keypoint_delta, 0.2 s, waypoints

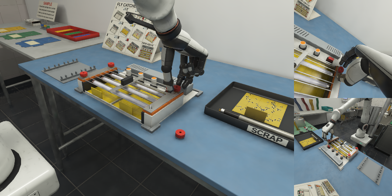R 102 293 593, -1 100 -2, 75 2 66, 35, tips 21 39 176, 34 95 178, 9 95 178, -14 57 94, -31 56 85. Base. Camera 380, 1 50 86, 100 -1 0

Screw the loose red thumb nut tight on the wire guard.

R501501499502500494496499513t500501500i500499500m500500500r500499500l500500500 B500500500
